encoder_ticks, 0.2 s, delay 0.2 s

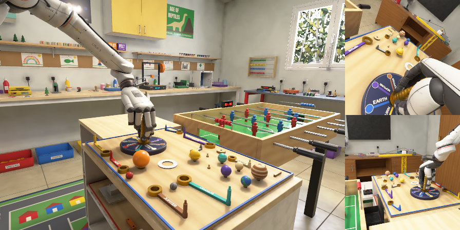R joints -19 37 88 -63 84 98, 661 56 843, 1 0 -100, 7 -100 0, 17, tips 21 47 176, 34 85 178, 9 86 178, -14 59 80, -31 59 73. Torso joints 452. Base. Camera 292 -677 1101, 56 80 -21, 82 -57 2
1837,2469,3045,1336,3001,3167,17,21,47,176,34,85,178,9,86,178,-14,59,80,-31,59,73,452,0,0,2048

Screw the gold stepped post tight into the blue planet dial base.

1888,2660,2715,1340,3454,3262,3,24,71,168,32,72,174,8,74,172,-14,61,80,-30,59,73,452,0,0,2048
